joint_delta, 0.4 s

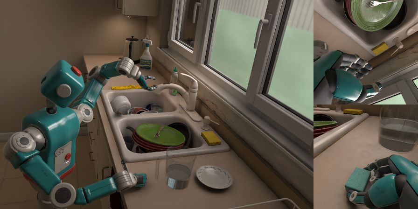R joints 56 4 -60 73 -100 49 -157, 342 153 9, -48 60 -64, 78 62 0, 21, tips 10 10 82, 10 52 83, 4 29 48, -7 26 43, -14 26 39. L joints 40 123 3 110 -94 88 75, 251 404 333, 55 84 -2, -20 15 97, 22, tips 10 -15 82, 14 -47 83, 3 -47 83, -8 -47 80, -19 -49 72. Torso joints 359. Camera 774 -669 768, -38 83 -41, 88 46 9

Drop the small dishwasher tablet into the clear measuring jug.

R526510503539490518555484t500508499i501492499m500500497r500500497l500500498 L501477481482510503559501t500500500i500500500m500500500r500501500l500500500
